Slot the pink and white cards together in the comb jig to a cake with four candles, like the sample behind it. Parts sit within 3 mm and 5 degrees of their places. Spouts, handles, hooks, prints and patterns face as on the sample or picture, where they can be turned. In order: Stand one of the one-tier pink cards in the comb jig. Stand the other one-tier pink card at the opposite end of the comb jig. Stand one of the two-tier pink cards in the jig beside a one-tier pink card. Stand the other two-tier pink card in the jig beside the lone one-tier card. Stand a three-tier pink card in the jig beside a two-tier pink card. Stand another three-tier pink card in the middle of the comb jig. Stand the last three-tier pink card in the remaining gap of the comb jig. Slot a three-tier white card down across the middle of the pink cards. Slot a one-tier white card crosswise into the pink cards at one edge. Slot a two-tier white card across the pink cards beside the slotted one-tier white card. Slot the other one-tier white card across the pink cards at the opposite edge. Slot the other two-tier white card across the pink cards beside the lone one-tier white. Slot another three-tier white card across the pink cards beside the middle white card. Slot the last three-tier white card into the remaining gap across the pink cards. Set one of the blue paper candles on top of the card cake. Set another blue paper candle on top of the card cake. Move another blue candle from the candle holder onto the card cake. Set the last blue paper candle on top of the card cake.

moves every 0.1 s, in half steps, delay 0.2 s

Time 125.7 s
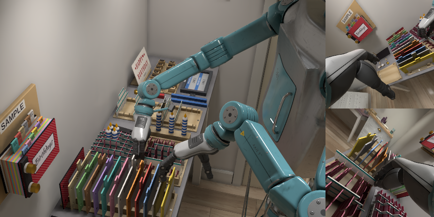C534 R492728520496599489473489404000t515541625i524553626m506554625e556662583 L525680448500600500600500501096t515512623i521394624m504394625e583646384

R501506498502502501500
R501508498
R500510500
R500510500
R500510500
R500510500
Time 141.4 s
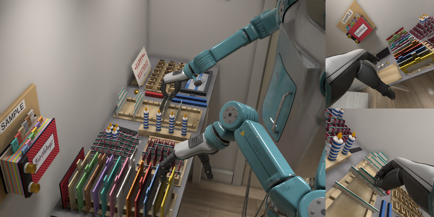C534 R517726607487599504404487525000t515541624i524554625m507553625e607654630 L525680448500600500600500501096t515512623i521394624m504394625e583646384

R500492500500496500500
R500480500500492500500
R500464497500486500500
R500448497500480500500
R499432494500474500500
R498420486500468500500
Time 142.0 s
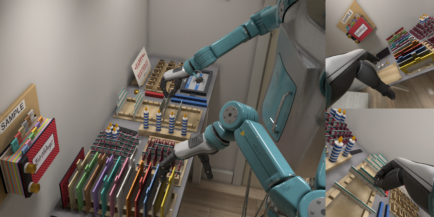C534 R517722607487599503403487520000t515541624i524554625m507553625e607650633 L525680448500600500600500501096t515512623i521394624m504394625e583646384

R496416470502464501500
R494420454503462500500
R492442433501460498500
R489468416500460497500
R487488405500460500500
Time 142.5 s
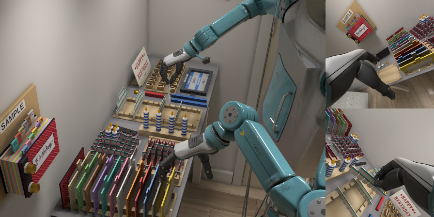C534 R516702601486599501401487491000t515541624i524554625m507553625e605632639 L525680448500600500600500501096t515512623i521394624m504394625e583646384

R486496402500462500500
R488500403500462500500
R488500403500460500500
R486500402501460498500
R486500402501462498500
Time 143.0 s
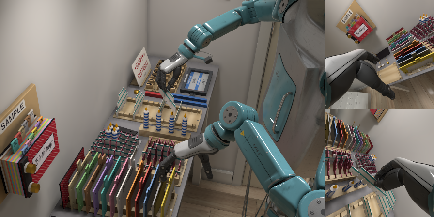C534 R513697576488599497411488457000t515541624i524554625m507553625e596643634 L525680448500600500600500501096t515512623i521394624m504394625e583646384

R488500403500462500500
R488500403502460501500
R488498403502460501500
R486500402500462500500
R487508405501462498500
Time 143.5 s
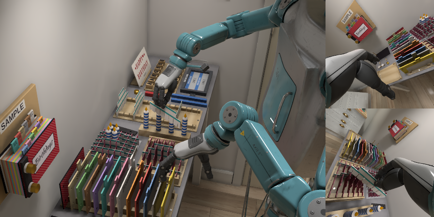C534 R510697550490599494432489428000t515541624i524554625m507553625e580653623 L525680448500600500600500501096t515512623i521394624m504394625e583646384

R489520409501462498500
R490540424500464500500
R492558445500466500500
R496562470500472500500
R498554489499478502500
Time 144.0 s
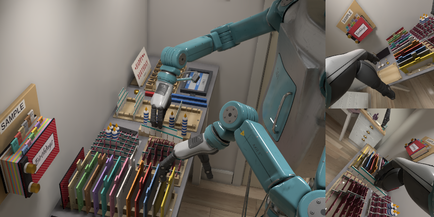C534 R507702526494599492461490408000t515541624i524554625m507553625e565658605 L525680448500600500600500501096t515512623i521394624m504394625e583646384

R500540497499488502500
R500528500500496500500
R500514500
hold
hold
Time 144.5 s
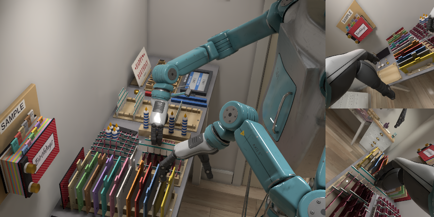C534 R506714522495599491477490403000t515541624i524554625m507553625e563662598 L525680448500600500600500501096t515512623i521394624m504394625e583646384

R502504501
R502510501500498500500
R502512501
R500510500
hold
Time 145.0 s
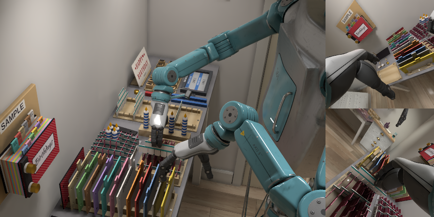C534 R506716522495599491477490403000t515541624i524554625m507553625e564662598 L525680448500600500600500501096t515512623i521394624m504394625e583646384

hold
R500500500
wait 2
R500502500
R500506500m499494497e496496502
R498508499502502501500
R497508500
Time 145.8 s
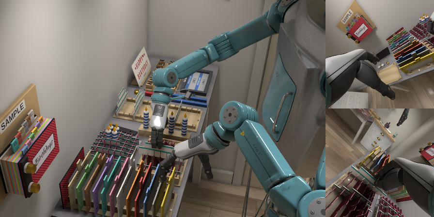C534 R506717522495599491477490403000t515541624i524554625m507553625e564663598 L525680448500600500600500501096t515512623i521394624m504394625e583646384

R500510500500500500500
R502512501
R500512500
R500512500
R500512500
